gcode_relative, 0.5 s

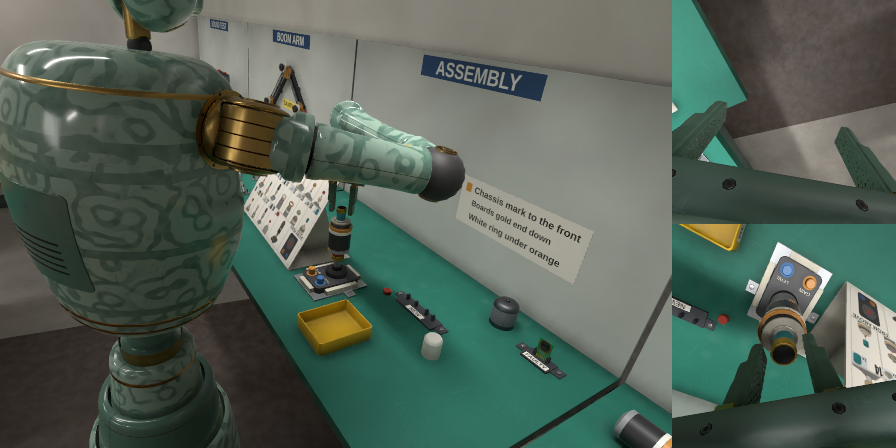R 398 -221 210, 0 0 -100, -18 98 0, 38. L 401 400 180, 0 1 -100, -42 91 1, 110. Base. Camera -435 -657 623, 79 43 -44, 50 -86 8

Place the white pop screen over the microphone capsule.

T1 G91 G1 X-0.2 Y-0.8 Z17.3 A0.0 B0.0 C-0.3 S42.6
